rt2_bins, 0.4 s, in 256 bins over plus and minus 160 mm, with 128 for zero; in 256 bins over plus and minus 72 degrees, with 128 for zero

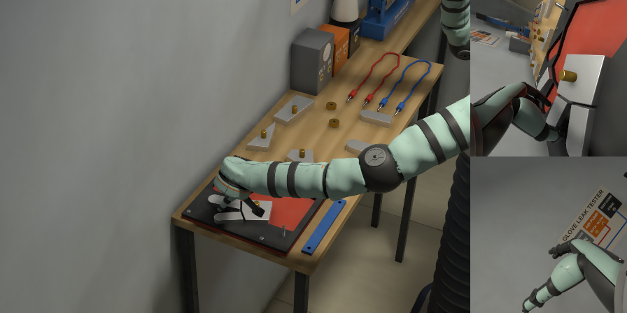R 480 -72 482, 59 79 17, 81 -59 -5, 81, tips 13 -10 103, 18 89 104, 3 89 105. L 600 399 29, 44 3 -90, -16 99 -4, 29, tips 12 -10 105, 13 -67 106, 6 -36 62. Base. Camera -44 1471 1096, 40 -69 -60, -87 -49 -2

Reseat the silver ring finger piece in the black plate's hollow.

0 128 128 128 128 128 128 0 128 128 128 128 128 128 128 128 128 127 125 153 130 129 123 144 128 133 128 128 123 128 128 128 128 128 128 128
